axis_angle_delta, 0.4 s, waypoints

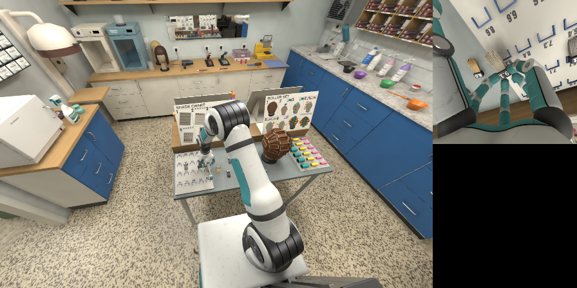R 580 134 64, -1 -1 -100, 99 12 -1, 93, tips 0 -119 127, 17 -3 144, 13 18 147, -13 18 147, -18 -4 145. Base. Head -11 48. Camera 20 173 906, 65 -13 -75, -19 -98 0

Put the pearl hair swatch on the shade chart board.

position: 5.7 4.7 -1.8; rotation: -0.01 -0.03 -1.00 6.1; gripper: 9.3; thumb: 0.0 0.0 0.0; index: -1.3 0.0 -0.7; middle: 0.0 0.0 0.0; ring: 0.0 0.0 0.0; little: 1.4 0.2 -0.7
base: 0.0 0.0 0.0
